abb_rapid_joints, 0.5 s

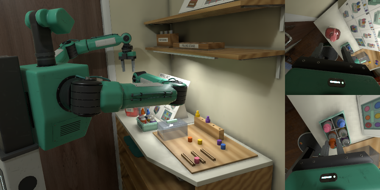R joints 81 13 -84 87 -99 94 -159, 591 25 904, 0 -1 -100, 79 -62 0, 24. L joints 114 34 -103 72 109 -96 -124, 699 253 1128, 1 -1 -100, 33 -94 1, 64. Torso joints 595. Base. Camera -316 -936 1347, 67 70 -25, 71 -70 -6
T_ROB_R: MoveAbsJ [81.1,13.2,-84.1,87.0,-99.1,93.8,-158.9], vmax, fine, tool0;
T_ROB_R: g_MoveTo 23.6;
T_ROB_L: MoveAbsJ [114.1,33.8,-103.4,71.6,108.6,-96.0,-124.1], vmax, fine, tool0;
T_ROB_L: g_MoveTo 63.9;
Set_torso [594.7];
Set_base [0.0,0.0,0.0];

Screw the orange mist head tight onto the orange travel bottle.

T_ROB_R: MoveAbsJ [80.7,13.3,-84.4,87.1,-99.5,93.3,-158.9], vmax, fine, tool0;
T_ROB_R: g_MoveTo 0.0;
